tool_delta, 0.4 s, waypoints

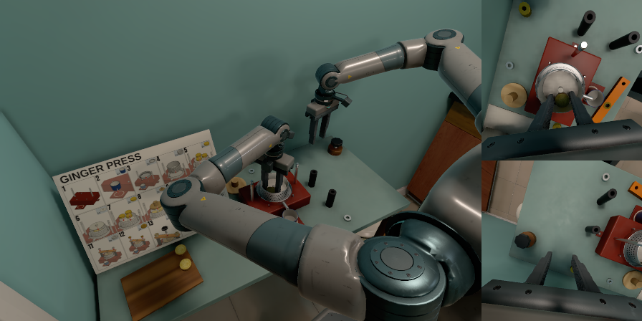R 274 696 866, 0 100 0, -80 0 -60, 50. L 77 750 654, 0 100 0, 82 0 -58, 40. Base. Camera 841, -3 68 73, 100 4 0

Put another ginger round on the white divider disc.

R500500500500500500500 L493497441500500507500 B500500500
